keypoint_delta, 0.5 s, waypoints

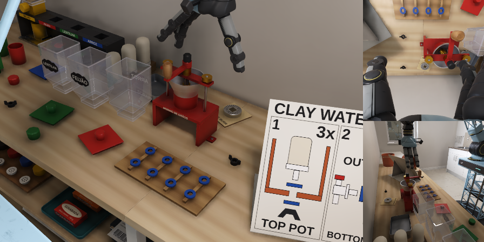R 73 430 871, 0 100 0, -77 0 64, 152, tips 0 -93 176, 30 122 159, 0 90 178, -30 122 160. Camera 728, 1 59 80, 100 -2 0

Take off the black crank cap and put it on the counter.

R494479511508499523493499478t500509500i500503498m500491500r500503497
